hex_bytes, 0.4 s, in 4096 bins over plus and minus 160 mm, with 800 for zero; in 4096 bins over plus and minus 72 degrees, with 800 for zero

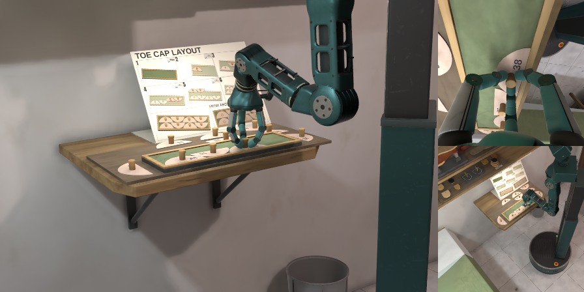R 56 420 1607, -3 100 -3, 16 -3 -99, 16, tips 0 -16 151, 15 8 151, -14 8 152. Base. Camera 459, -1 26 97, 100 3 0

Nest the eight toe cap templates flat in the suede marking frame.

7FE7FE753800800800C618007A480181E80F7FA7E380F7FA800800800
